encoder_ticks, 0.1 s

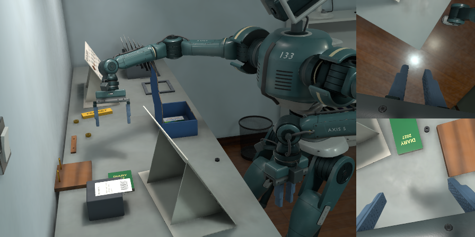R joints 89 51 -95 62 111 -75 -65, 583 -356 166, 13 34 -93, 95 -31 2, 106. L joints 109 77 -120 122 88 -79 -45, 355 336 140, -1 0 -100, -100 -1 1, 26. Torso joints 417. Base. Camera 1016 1011 786, -42 -81 -40, -88 48 -4
3060,2634,971,2749,3308,1200,1305,106,3287,2928,684,3441,3049,1153,1537,26,417,0,0,2048

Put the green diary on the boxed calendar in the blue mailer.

3060,2635,972,2750,3308,1201,1305,106,3288,2928,684,3443,3048,1153,1538,26,417,7,22,2059
